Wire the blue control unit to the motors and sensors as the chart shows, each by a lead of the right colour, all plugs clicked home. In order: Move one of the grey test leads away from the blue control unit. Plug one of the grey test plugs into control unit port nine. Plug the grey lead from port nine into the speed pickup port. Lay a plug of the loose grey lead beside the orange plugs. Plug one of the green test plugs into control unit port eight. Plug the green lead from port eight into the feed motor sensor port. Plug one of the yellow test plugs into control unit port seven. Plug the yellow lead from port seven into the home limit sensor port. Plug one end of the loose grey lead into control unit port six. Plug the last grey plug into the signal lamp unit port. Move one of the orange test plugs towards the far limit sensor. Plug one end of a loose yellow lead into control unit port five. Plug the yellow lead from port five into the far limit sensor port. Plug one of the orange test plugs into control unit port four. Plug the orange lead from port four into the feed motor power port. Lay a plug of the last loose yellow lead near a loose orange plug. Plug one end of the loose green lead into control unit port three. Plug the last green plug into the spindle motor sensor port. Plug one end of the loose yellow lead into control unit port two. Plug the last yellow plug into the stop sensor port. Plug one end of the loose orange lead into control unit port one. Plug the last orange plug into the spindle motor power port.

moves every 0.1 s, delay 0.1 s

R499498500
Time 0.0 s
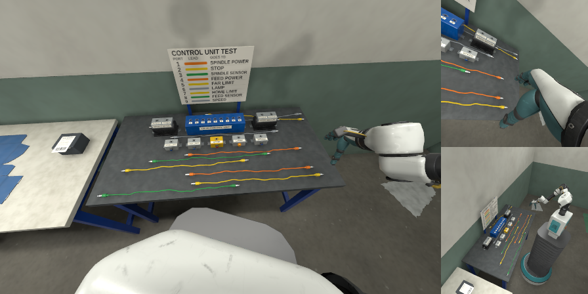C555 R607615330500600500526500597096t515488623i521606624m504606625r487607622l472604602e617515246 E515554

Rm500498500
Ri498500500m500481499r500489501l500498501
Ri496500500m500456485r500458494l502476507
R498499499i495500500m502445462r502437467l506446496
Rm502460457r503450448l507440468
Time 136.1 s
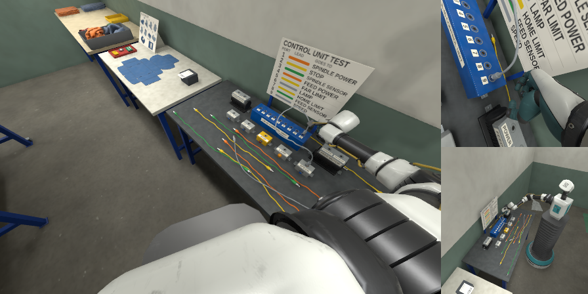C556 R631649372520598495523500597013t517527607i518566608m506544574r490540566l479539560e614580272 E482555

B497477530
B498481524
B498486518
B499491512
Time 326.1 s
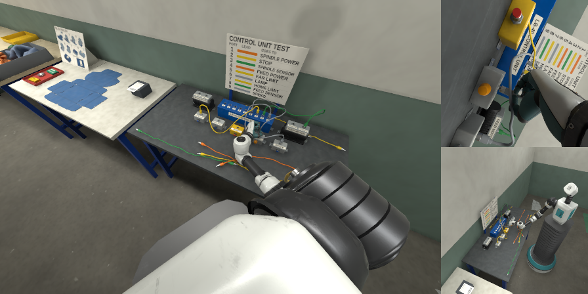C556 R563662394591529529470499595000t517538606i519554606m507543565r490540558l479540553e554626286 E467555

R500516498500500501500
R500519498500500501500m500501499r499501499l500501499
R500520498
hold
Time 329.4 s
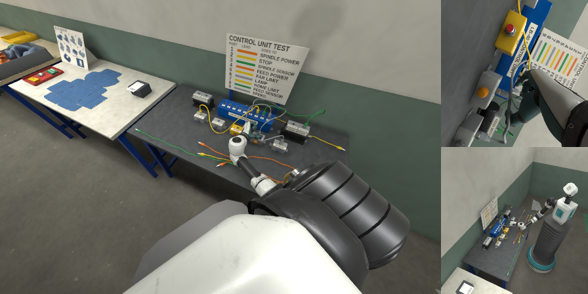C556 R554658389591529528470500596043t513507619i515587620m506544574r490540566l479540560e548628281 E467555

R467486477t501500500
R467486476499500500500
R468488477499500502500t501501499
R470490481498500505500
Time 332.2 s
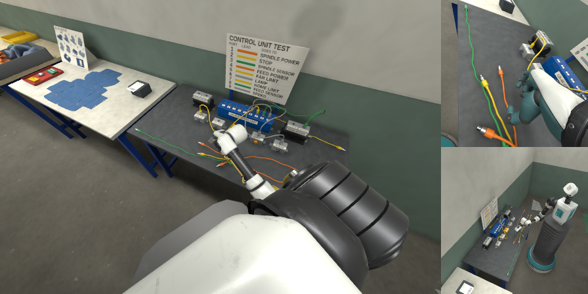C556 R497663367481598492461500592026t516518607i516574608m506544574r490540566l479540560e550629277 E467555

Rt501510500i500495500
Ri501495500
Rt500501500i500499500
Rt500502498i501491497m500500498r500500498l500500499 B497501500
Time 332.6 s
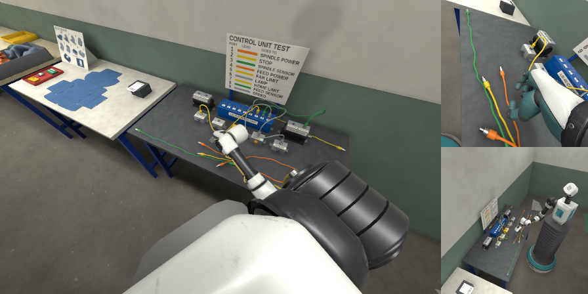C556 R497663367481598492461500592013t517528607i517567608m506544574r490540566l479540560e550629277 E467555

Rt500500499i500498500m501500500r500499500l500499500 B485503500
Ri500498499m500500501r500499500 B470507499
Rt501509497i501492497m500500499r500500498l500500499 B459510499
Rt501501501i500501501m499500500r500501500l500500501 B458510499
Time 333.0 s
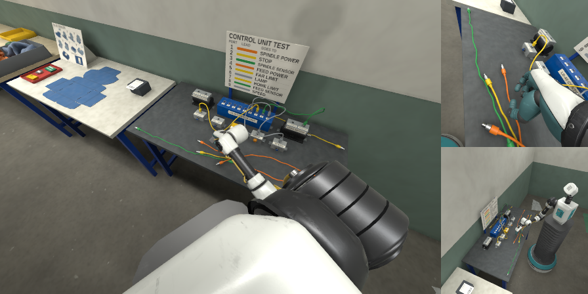C556 R497664365481598491461501592011t517528606i518564607m506543574r490540566l479539559e552629271 E467555

Rl500500501 B465508499
Rt500496502m500500501l500500501 B481504499
R497503508
hold
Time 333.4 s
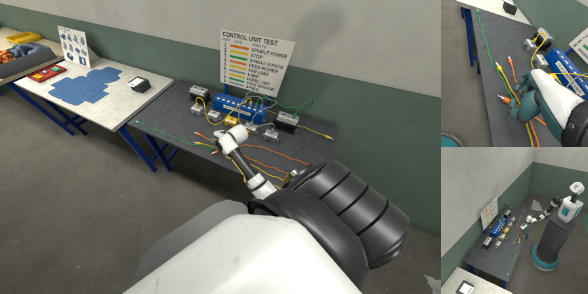C555 R496663369480598493461499592010t518529607i518565608m506543574r490540566l479539560e548629282 E467555

hold
hold
hold
hold
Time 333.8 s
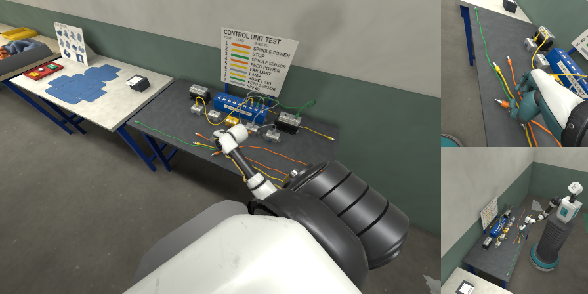C556 R497664366481598491461501592010t518529607i518565608m506543574r490540566l478539560e551629276 E467555

hold
hold
hold
R498505502
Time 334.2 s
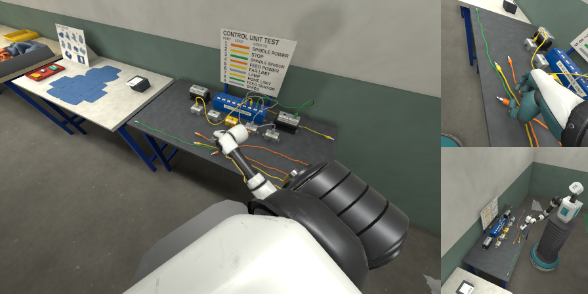C556 R497663367481598492461500592010t518529607i518565608m506543574r490540566l478539560e550629278 E467555

R498510501
R498514500
R499514500
R499514500
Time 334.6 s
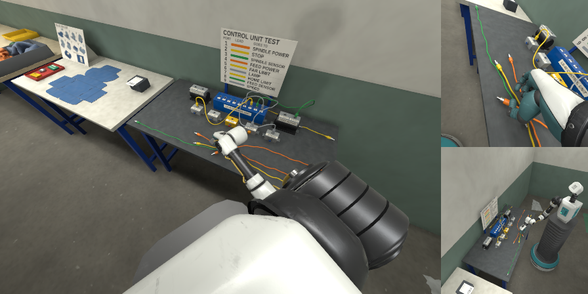C556 R496667367481598492461500592010t518529607i518565608m506543574r490540566l478539560e549629277 E467555

R499510500
R499506500
hold
R500499499
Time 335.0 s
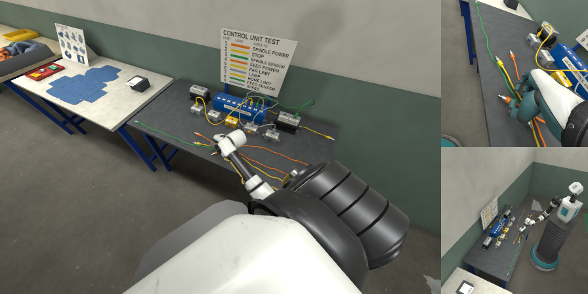C556 R496672368481598492461500592010t518529607i518565608m506543574r490540566l478539560e548629276 E467555

hold
hold
hold
R499505499500499499500
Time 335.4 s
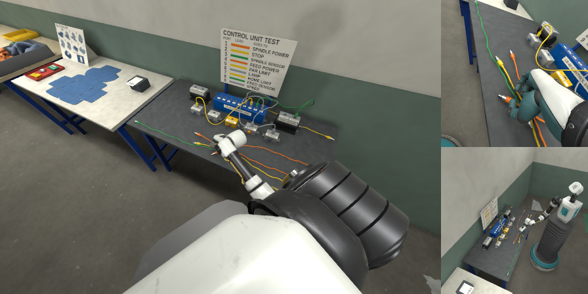C556 R496672368481598492461500592010t518529607i518565608m506543574r490540566l478539560e548630276 E467555

R499511498500498499500
R499513497
R500513497500499500500
R500512498
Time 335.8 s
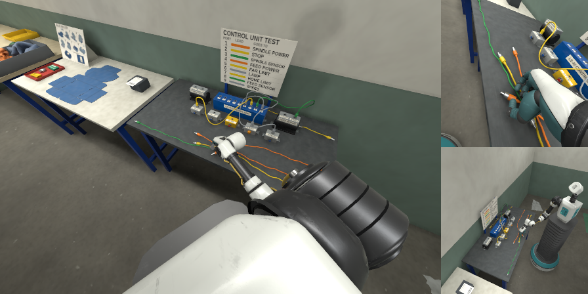C556 R497678367482598491459501591010t518529607i518565608m506543574r490540566l478539560e547630275 E467555

R499510499
R499507500
R499504500
R499501500
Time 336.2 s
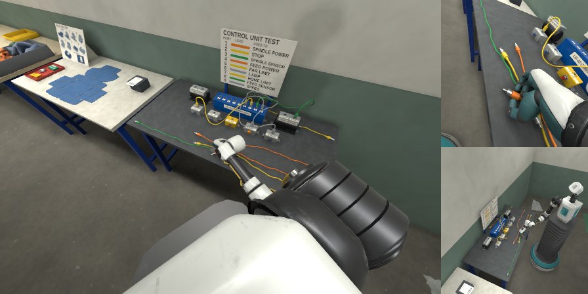C556 R496682367481598491459500591010t518529607i518565608m506543574r490540566l478539560e546630275 E467555

hold
R500500499
Rt500505500i500495500
hold
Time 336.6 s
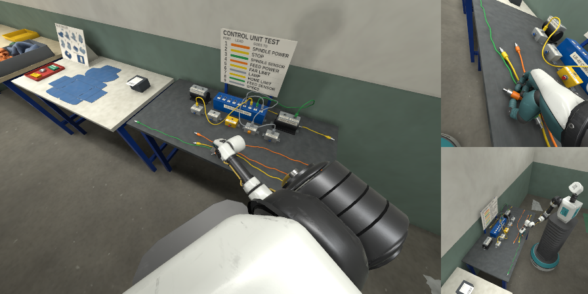C556 R496682367481598491459500591009t518530607i518565608m506543574r490540566l478539560e546630275 E467555

hold
Ri501495500
Rt500501498i501495498
Rt501511493i503486492m500500498r500500498l500500498
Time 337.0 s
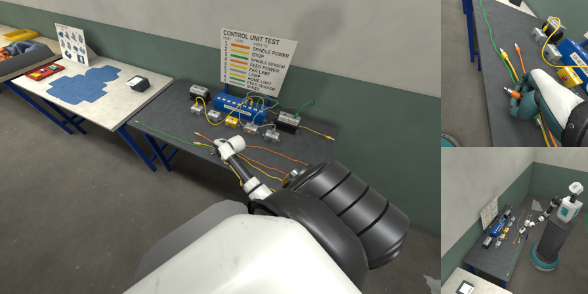C556 R496682367481598492459500591004t518533607i518562609m506543574r490540566l478539560e546630275 E467555

Rt503521487i505479486m500500497r500500497l501500497
Rt503523486i504478485m500500497
Rm500500497r500500497l501501497
Ri505479486m500500497r500500497
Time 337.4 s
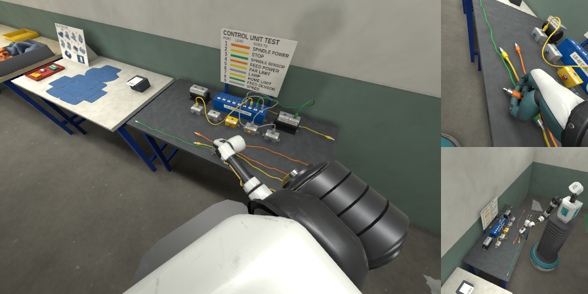C556 R497682367482598491459500591001t518535605i519559607m506543570r490540563l479539557e547630275 E467555

Rm500500497l500500498
Ri504478486m500500497r500500497l500500498
hold
Rt503522486m500500497r500501497l500501498
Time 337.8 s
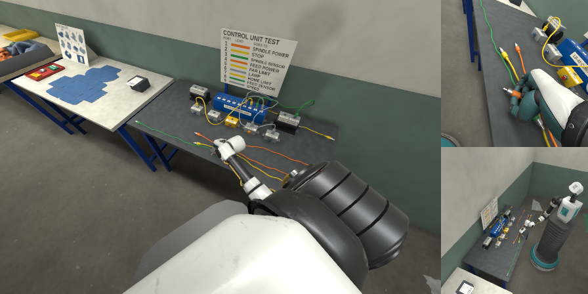C556 R497682367481598491459500591001t518536605i519559607m506543567r490540559l479540554e547630275 E467555

hold
hold
Ri505477485m500501498r499501499l500501498
R499496499
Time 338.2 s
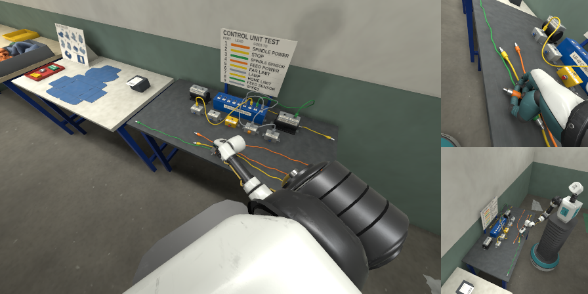C556 R497682367481598491459500591001t517536605i519559607m506544564r490541557l478541552e546630275 E467555

R499489500
R499483502500501500500m500501499r500501499
R498479504500503500500
R498481509500507500500
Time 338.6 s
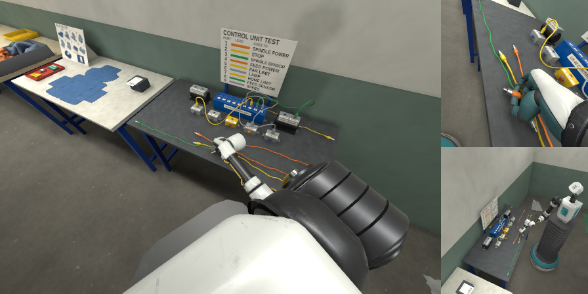C556 R496676367481598491461501592001t517536605i518559608m506545562r490542556l478541551e547630276 E467555

R497487516500512500500
R497494521500516500500
R496497524500518500500
R496498524501518499500
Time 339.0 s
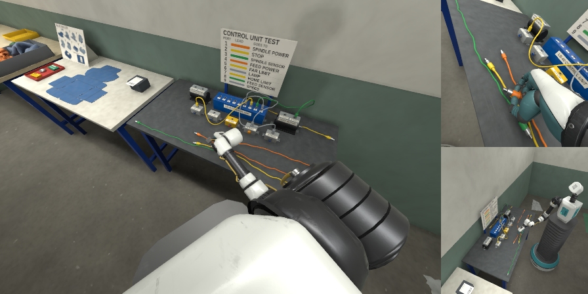C556 R496673375480598495478501597002t517536605i518559608m506545562r490543556l478541551e543630279 E467555

R496498524501519499500
R497498524500519500500
R497498525500519500500
R497498525501519499500
